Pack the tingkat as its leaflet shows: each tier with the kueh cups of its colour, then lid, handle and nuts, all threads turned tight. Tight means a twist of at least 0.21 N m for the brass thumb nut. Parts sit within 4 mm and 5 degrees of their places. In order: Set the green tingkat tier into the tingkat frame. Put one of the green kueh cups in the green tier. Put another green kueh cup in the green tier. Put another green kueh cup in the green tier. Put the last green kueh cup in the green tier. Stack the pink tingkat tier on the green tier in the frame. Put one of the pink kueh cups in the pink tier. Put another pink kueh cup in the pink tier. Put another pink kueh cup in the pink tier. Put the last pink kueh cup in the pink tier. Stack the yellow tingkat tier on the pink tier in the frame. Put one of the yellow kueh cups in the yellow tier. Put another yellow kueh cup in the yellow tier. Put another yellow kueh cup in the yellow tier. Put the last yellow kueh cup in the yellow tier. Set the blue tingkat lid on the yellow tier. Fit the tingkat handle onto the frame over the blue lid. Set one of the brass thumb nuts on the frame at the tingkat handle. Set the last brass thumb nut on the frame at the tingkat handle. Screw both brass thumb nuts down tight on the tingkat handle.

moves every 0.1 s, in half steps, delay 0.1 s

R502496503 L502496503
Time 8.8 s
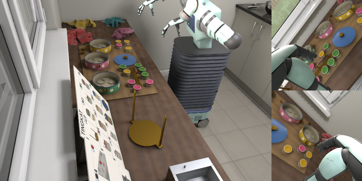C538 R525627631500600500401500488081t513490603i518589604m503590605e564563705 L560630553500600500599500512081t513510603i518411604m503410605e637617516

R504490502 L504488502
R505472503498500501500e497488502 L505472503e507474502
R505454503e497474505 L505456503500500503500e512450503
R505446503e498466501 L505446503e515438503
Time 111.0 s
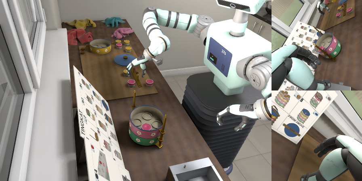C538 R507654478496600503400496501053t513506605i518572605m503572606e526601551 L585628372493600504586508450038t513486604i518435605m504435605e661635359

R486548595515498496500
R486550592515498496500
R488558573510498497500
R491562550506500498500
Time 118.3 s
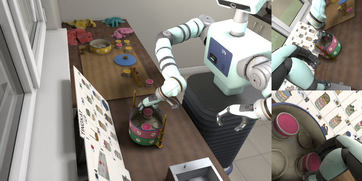C538 R522671427500598519400501496039t513512604i518563605m504563606e541611494 L585629372493600504586508450038t513486604i518435605m504435605e661635359

hold
hold
Rt500507499i499497499m500497499
Rt500502500i500499500m500499500
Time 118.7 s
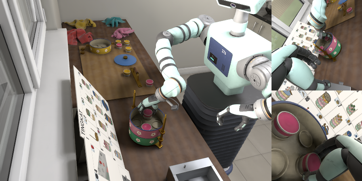C538 R522672427500598519400501496039t513512604i518563605m504563606e541611494 L585628372493600504586508450038t513486604i518435605m504435605e661635359

Rt500499500i500501500m500501500
R502494503t500499500i500501500m500502500
R502480503t500498500i500502500m500502500
R502460503t500498500i500502500m500503500
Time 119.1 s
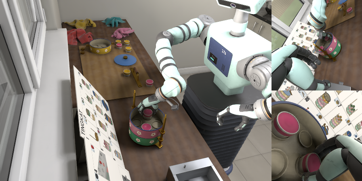C538 R522671427500598519400501496042t513510604i518564605m503565606e541611494 L585629372493600504586508450038t513486604i518435605m504435605e661635359

R502436503t500495500i500506500m500507500
R501414502t500496500i500507500m500507500
R501400502t500498500
R503396508500498500500
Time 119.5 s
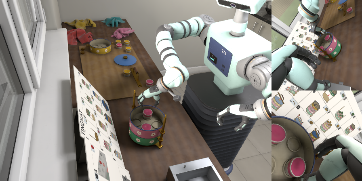C538 R522656427500598518400500496052t513506604i518571605m503571606e540603495 L585629372493600504586508450038t513486604i518435605m504435605e661635359

R505404532497490500500
R507420558494480499500
R509454582490474497500
R508484598488468497500e446512619
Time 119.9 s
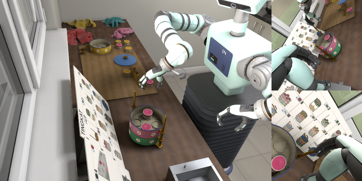C538 R523638435498599515401500485054t513506604i518572605m503572606e536590504 L585629372493600504586509450038t513486604i518435605m504435605e661635359

R509500602489466496500e452532627
R509504602489466496500e464542630
R511508601491466495500e477552633
R509514599491466495500
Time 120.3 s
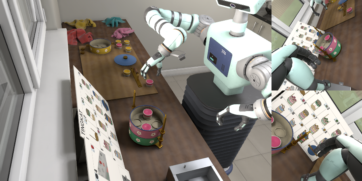C538 R525638457497600504408499460054t513506604i518572605m503572606e526594533 L585629372493600504586508450038t513486604i518435605m504435605e661635359

R507526599491466492500
R505540600491466492500
R504552596491466492500
R503560592493468491500
